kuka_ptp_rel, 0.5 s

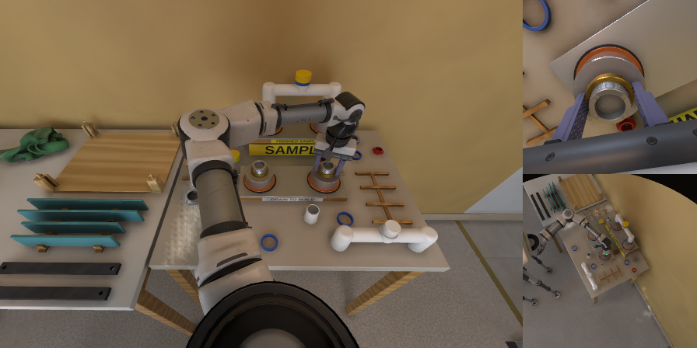R joints -31 96 97 94 -96 -83 -52, 763 -147 885, 0 1 -100, 18 98 0, 57. Torso joints 632. Base. Camera 248 9 1421, 66 8 -75, 11 -99 0

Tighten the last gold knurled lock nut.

PTP_REL {A1 -0.10, A2 -2.00, A3 -1.59, A4 -0.22, A5 1.71, A6 -1.81, A7 64.45}
GRIP(51.0)
SET_torso({t1 1.7})
